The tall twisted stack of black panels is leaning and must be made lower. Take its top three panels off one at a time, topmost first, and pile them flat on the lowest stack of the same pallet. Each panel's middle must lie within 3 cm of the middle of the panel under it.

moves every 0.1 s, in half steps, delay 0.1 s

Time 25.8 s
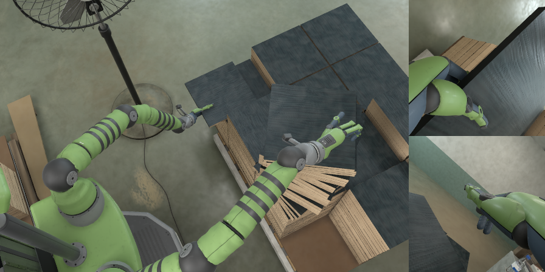C566 R573821375547587514572454552000t573612591i522580622m505584630e464797283 L459999510584507553527409470015t513467647i522433644m505440645e374901444

L500504500
L501506498
L499506497
L499506497
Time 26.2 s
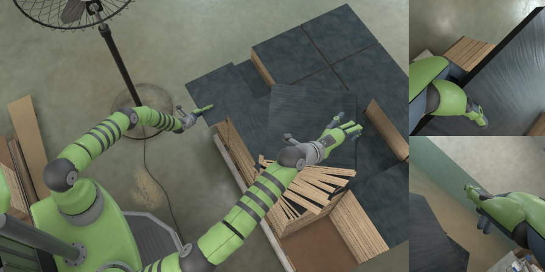C566 R573821375547587514572454552000t573612591i522580622m505584630e464797283 L459999511584507553527409470015t513467647i522433644m505440645e374904443

L498506499
L498508499
L499510497
L499492497
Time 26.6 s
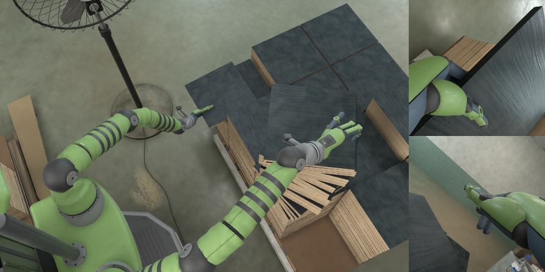C566 R573821375547587514572454552000t573612591i522580622m505584630e464797283 L458999511584507553526409469014t513467647i522435644m505442645e375907441

Lt498478496i499519494m500514493
hold
hold
hold
